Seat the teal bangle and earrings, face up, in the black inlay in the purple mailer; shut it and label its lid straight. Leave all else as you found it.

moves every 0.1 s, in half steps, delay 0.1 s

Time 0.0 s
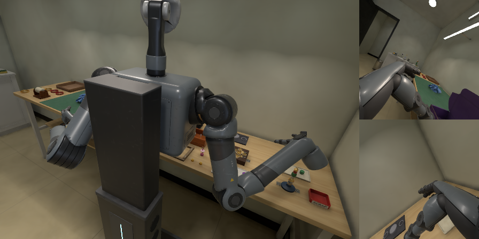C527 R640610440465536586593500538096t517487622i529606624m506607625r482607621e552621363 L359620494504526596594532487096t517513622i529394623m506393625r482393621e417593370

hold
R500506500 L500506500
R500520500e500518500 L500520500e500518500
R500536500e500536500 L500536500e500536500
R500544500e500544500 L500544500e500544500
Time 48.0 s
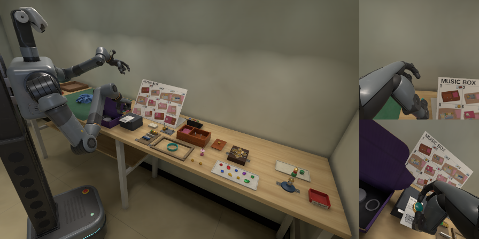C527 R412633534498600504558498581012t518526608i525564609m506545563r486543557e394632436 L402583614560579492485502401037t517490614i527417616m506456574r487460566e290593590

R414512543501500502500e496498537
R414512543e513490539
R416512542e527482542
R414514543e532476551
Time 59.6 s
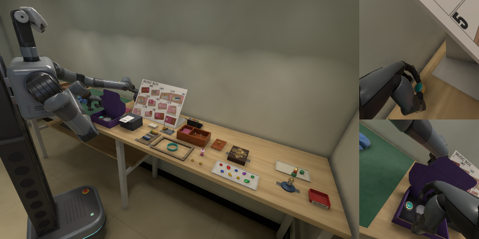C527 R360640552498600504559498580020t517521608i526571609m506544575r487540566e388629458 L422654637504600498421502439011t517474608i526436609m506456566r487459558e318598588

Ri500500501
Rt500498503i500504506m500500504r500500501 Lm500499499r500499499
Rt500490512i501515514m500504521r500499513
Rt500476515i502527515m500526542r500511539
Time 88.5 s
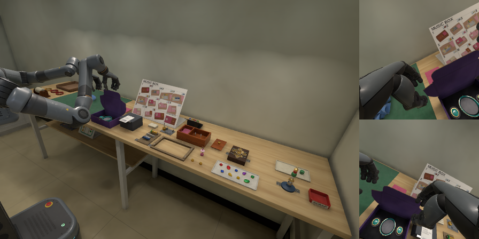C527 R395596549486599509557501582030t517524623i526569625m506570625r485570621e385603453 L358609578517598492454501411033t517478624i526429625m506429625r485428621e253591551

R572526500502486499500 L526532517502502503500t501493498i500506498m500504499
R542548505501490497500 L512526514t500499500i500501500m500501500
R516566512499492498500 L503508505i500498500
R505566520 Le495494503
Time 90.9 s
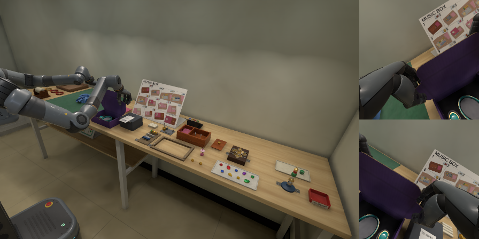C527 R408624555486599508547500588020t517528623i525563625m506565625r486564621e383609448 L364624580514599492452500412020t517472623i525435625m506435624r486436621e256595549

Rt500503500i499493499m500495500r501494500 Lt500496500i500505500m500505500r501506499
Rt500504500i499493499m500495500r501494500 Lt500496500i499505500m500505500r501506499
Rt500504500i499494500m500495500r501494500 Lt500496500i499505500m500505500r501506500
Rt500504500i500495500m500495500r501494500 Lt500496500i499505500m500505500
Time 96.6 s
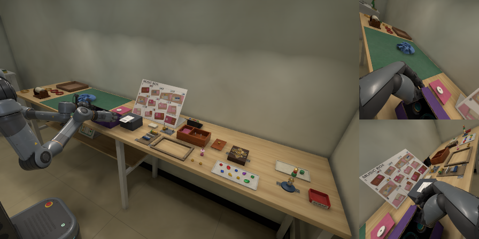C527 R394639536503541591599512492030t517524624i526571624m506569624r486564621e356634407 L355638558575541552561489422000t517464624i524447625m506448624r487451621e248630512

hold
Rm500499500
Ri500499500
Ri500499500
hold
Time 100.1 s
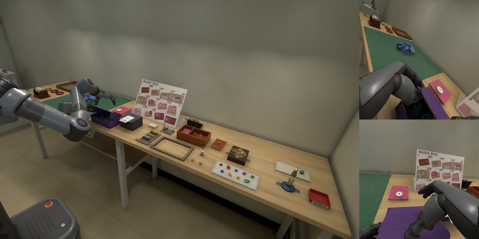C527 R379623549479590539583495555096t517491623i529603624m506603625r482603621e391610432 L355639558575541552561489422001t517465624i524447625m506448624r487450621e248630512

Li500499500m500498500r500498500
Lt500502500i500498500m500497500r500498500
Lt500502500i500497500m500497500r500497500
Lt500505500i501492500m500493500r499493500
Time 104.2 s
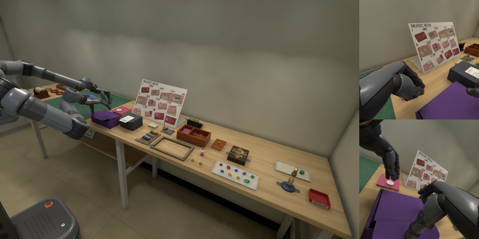C527 R373637541524594526580466550096t517490623i529603624m506603625r482603621e387611438 L378637579538584461425503434000t516458623i524447625m506447625r487449621e258573556

R494512497497502488500 L558536489503522510500
R495512499498502489500 L551550480503514505500
R496508500499500494500t500500499 L540558477502506503500
L530558476501502502500
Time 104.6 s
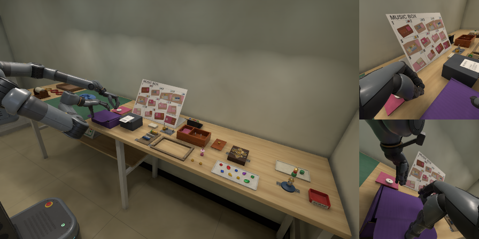C527 R372639541531592525577461550096t516490623i529603624m506603625r482603621e386612439 L390647575529586458418500443000t516458623i524447625m506447625r487449621e275579551

Rt501500499 L511542480
Rt501501500 L497522483
Rt501499499 Le493494504
Rt500496499 L496502498
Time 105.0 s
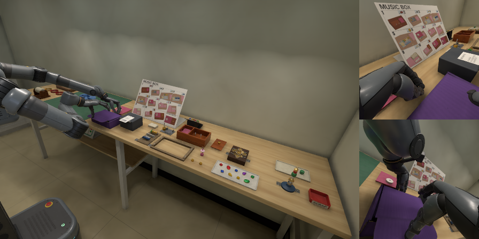C527 R372639541531592525577461550096t517490622i529603624m506603625r482603621e386612440 L391653572528586459418500443000t516458623i524447625m506447625r487449621e277582550

Rt500499501
Rt500501502
R501502497t500502501
R501512497496500505500 L498498497
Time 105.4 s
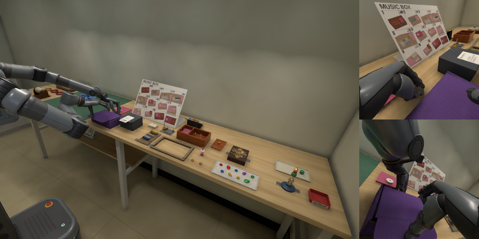C527 R372639541531592525577461550096t517490623i529603624m506603625r482603621e386612439 L390653572528586459418500443000t516458623i524447625m506447625r487449621e276581550

R502524499491500512500t499501500 L496498493
R503528501490500515500 L496500493
R502528499492498514500e501500497 L496500493
R502528499491498512500
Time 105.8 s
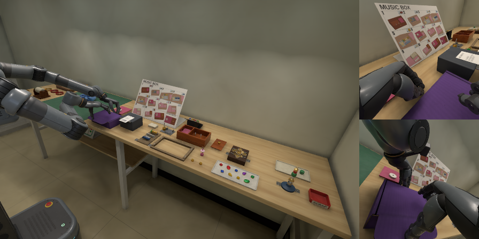C527 R372645541521596518580472553096t517491623i529603624m506603625r482603621e385613439 L390653571528586459418500443000t516458623i524447625m506447625r487449621e275581551

R502528499492500509500
R499528498500500500500 L500500500
R496526498509500488500
R494528494515502478500t501500500
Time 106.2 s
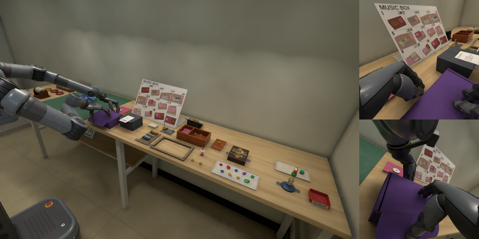C527 R372650540521596518580473553096t516490623i529603624m506605624r482603621e384614438 L389653570529586459418500443000t516458623i524447625m506447625r487449621e275581551

R493524495517502474500
R494516497515500478500m500499500
R496510500512500484500
R499502503507500492500
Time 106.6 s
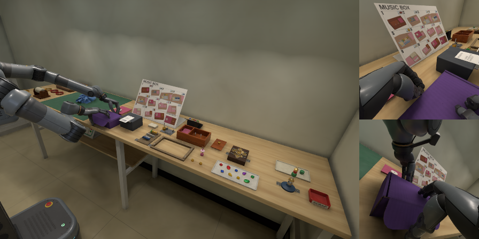C527 R371653540536589528575455549096t516489622i529603624m506604624r482603621e383616437 L390653570528586459418500443000t516458623i524447625m506447625r487449621e275581551

R504496507502500496500t502503501
R507490512e504490511
R510484517t502504501
R513478518499502503500t502505501 Lt501498499
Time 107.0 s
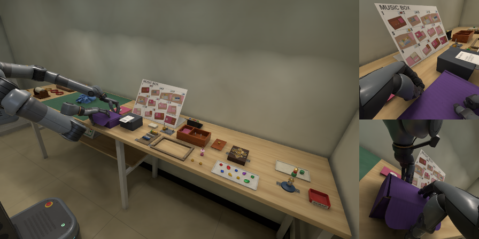C527 R372652542537589528574454549096t516487621i529603624m506604625r482603621e383614439 L390653571529586459418500443000t516457623i524447625m506446625r487449621e275581551

R512476516498502504500t502507501 Lm500501499
R511470515497500506500t502507501
R510466513496500509500
R510468510496502509500
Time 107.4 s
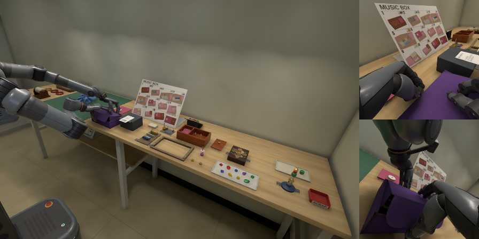C527 R374646545533591526576459550094t517493622i529603624m506603624r482603621e384613441 L390653571528586459418500443000t516457623i524447625m506447624r487449621e275581551

R512472509497504511500t501503501 Li500503499
R517484513502510515500
R520496514507514517500e497500506
R514500508506510510500
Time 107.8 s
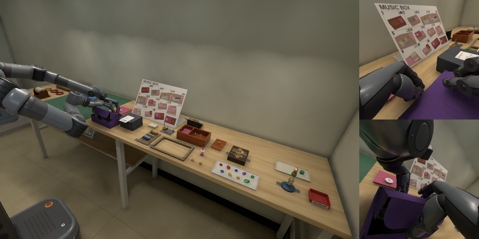C527 R377642547524594525583467544094t518493623i529603624m506603625r482604621e384612442 L390653570528586459418500443000t516457623i524447625m506447624r487449621e275581551

hold
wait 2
Rr500498501
hold
hold
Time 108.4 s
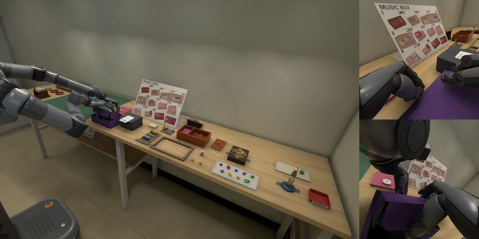C527 R377642548524594526584467543094t518493623i529603624m506603625r482605621e384612442 L389653570528586459418500443000t516457623i524447625m506447624r487449621e275581551

Rt500502501
Rr500497501
hold
Rt500502500
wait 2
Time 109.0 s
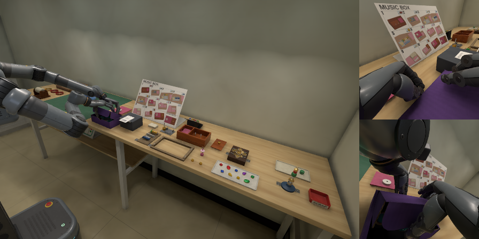C527 R377642548524594526584467543094t517493623i529603624m506603625r482604621e384612442 L389653570528586459418500443000t516457623i524447625m506447624r487449621e275581551

R502502496506504506500
R504504491517508513500
R506508487524508521500r500496501 Lt500498499
R509510488522504526500
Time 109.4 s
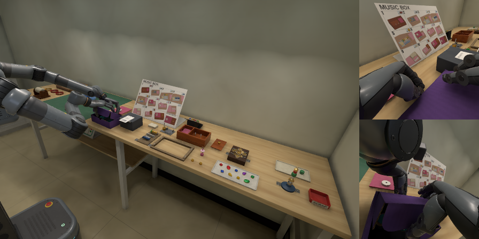C527 R377642547520593532587468538094t516493623i529603624m506603625r482606621e384614438 L389653570529586459418500443000t516457623i524447625m506447624r487449621e275581551

R508512491512500528500r501494501
R504512495498496524500e507500484
R500512500486496520500e508492502 Lt501498499
R498510504477496516500t502502500
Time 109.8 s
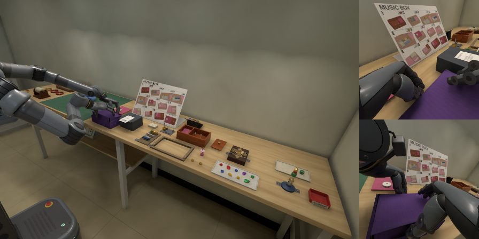C527 R378644545503593536591482538094t516493623i529603624m506603625r482602621e385615434 L389653570528587459418500443000t515457623i524447625m506447624r487449621e275581551

R497510506471494514500r500498501
R497510506470494513500t502501500
R496512505473496509500
R498512504478496506500t500497501
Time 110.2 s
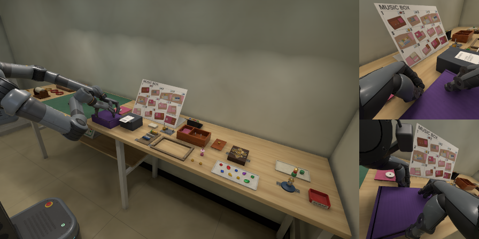C527 R377646545494598517591498542092t518495623i529603624m506604624r482603621e385612441 L390653570528586459418500443000t516457622i524447625m506447624r487449621e275581551

R497518502481498504500t499496500
R497522502486498504500r500498500
R503500501503500501500t499498500 L501502502
R503500501m500498502
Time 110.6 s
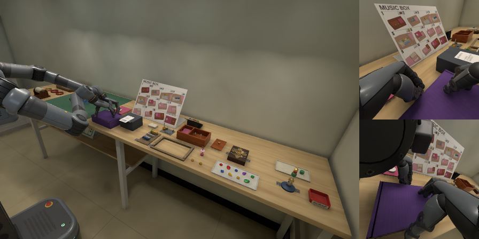C527 R377646545495600507590501543096t517491623i529603624m506605623r483601622e384611444 L389653570529586459418500443000t516457622i524447625m506447624r487449621e275581551

R503502501502500503500r500502500
hold
hold
hold
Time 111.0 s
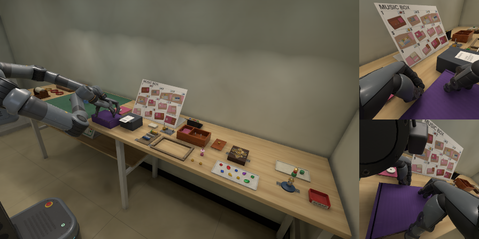C527 R377646545495599509590501543096t517490623i529603624m506604625r482603621e384611444 L389653570528586459418500443000t516458622i524447625m506447624r487449621e275581551

R503480498502498499500t500506501i500498500m500497500r500499500 L495474512
R509460492504494495500t500511501i499493500m500492500r501493500 L487448521
R521462481509488488500t500515501i499488500m500488500r501489500 L468434528
R529482467515484482500t500512500i499489500m500488500r501489500 L448436526
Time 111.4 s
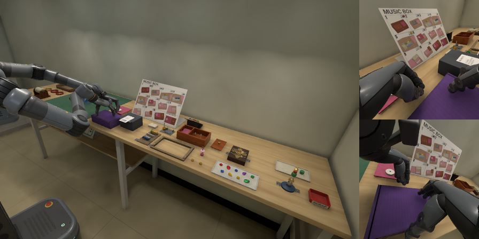C527 R379641544497599512589497545084t517498624i528598625m506598625r483599621e387610440 L387646574528587459418500443000t516458622i524447625m506447624r487449621e270576553

R534492459518482478500t500510500i499488500m500488500r501489500e537494423 L435432528
R537496460518480476500t500512500i499488500m500488500r501489500e536488422 L434436526500498500500
R539498459518480476500t500513500i499489500m500488500r501489500e531486417 L430446522499492498500t500504501i500496501m500495501r499494500e425456511
R537498460518480476500t500511500i499488500m500488500r501489499e524484417 L427458514496486498500t500516501i501484501m500490500r499488500
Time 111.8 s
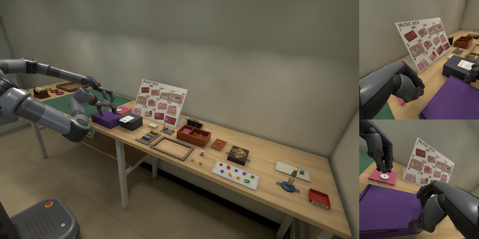C527 R388639536512596525579476556054t517512624i527582625m506583625r484584621e395608423 L374632580530587460419501442000t516458622i524447625m506447624r487449621e254567557

R537496460518480476500t500509500i499489500m500489500r501488499e519480417 L421470507496476498500t500523501i502481501m500480501r498479500
R539498459518480476500t500507498i500494499m500497499r501492500e516478419 L420480498497470495500t501520500i502482499m500482500
R539498459518480476500t500499500i500498500m500499500r500499500e511476422 L421486490496468493500m500488500r499488500
R540498461518480476500t500499500i500499500m500499500r500498500e507472424 L421486490496466493500
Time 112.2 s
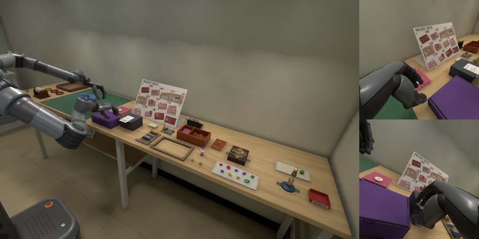C527 R396638528524588541564454562032t517524623i526571624m506573624r485572621e398603405 L357625581540585465431502427036t516480624i526428625m506427625r485428621e234562554

R540498461519482477500t501512497i499491498m500495499e501472430 L421488490496464493500t500501500
R540500461519482477500t500501500i500499500m500498500r500498500 L423488491495464491500
R539500459518480476500t500506499i500497500m500498500r500499500 L422486492495464491500
R536500463517480477500t499495502i500504501m500500501 L426488492496466493500
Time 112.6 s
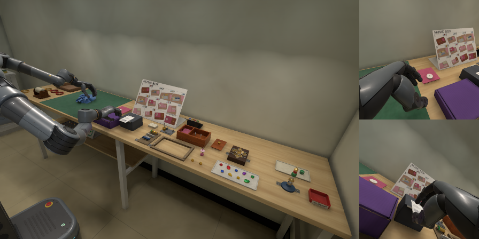C527 R405637520532576556544435562025t517528622i525567624m506570624r485571621e397597390 L340622580553581475454503411041t517482623i526425625m506425624r485425621e215563547

R523502475510488485500 L456494496496480498500
L487498498497494499500
hold
hold
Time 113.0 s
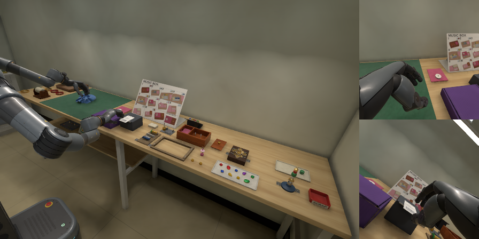C527 R409637516534570563534428561029t517524624i526570625m506570625r485570621e397596386 L332620579558579481465503406041t517482623i526425625m506425624r485425621e210561543

hold
hold
R499498498
R500498500 L500500500
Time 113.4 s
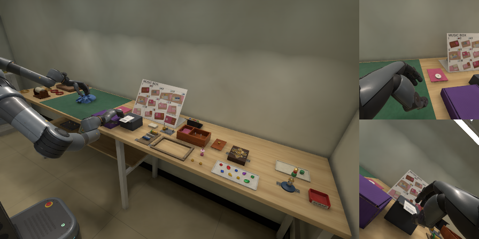C527 R409637516534570563534428561030t517524624i526570625m506570625r485570621e397596386 L332620579558579481465502406041t517482623i526425625m506425624r485425621e210561543

hold
hold
hold
R503514505
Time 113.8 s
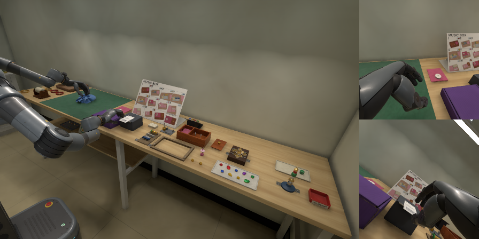C527 R409637516534570563534428561030t517524624i526570625m506570625r485570621e397596386 L332620579558579481465502406041t517482623i526425625m506425624r485425621e210561543

R508530514
R511534519500502500500
R513526523
R513514527e503512529
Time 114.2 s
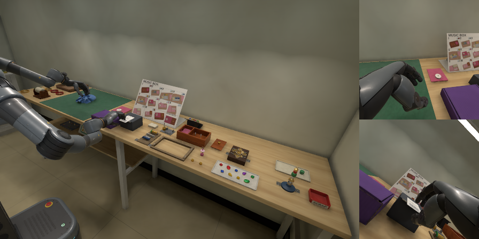C527 R412644520535570563534428561030t517524624i526570625m506570625r485570621e395601390 L332620579558579481465502406041t517482623i526425625m506425624r485425621e210561543

R516504528
R517500529
R516500528
R510500517
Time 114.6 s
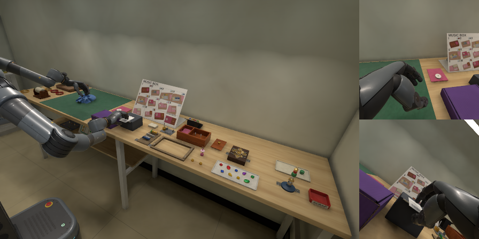C527 R415644526535570563534428561030t517524624i526570625m506570625r485570621e396603396 L332620579558579481465502406041t517482623i526425625m506425624r485425621e210561543

hold
hold
Rt500505500i500498500m500497500r500498500
Rt500507500i500495500m500495500r500495500
